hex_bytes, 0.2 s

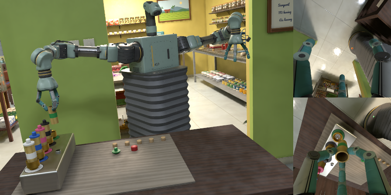R -486 312 1271, 1 100 0, 99 -1 16, 29, tips 0 -23 146, 20 11 146, -19 11 146. L 552 224 1769, 0 100 0, -38 0 -92, 142, tips 0 82 147, 71 -41 147, -71 -41 147. Base. Camera 561, -2 23 97, 100 10 0

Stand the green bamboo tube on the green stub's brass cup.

8007648868047F7886E5A8008008008008008008008008007FF8057FF800800800000800800800800800800800800800800800800
